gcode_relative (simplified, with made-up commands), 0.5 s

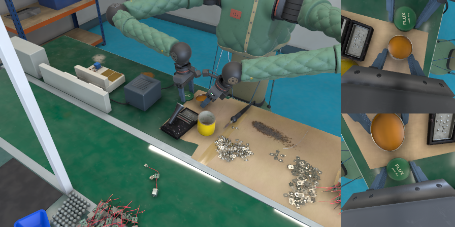R 676 -14 13, 0 18 -98, 100 0 0, 64. L 676 87 22, 0 -48 -88, -100 0 0, 56. Camera 1568 524 822, -61 -43 -66, -57 82 -2

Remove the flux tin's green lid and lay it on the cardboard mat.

T1 G91 G1 X0.1 Y-0.2 Z-0.5 A0.0 B0.0 C0.0 S76.5
T2 G91 G1 X0.4 Y-0.4 Z-4.6 A3.6 B-0.1 C0.1 S78.4
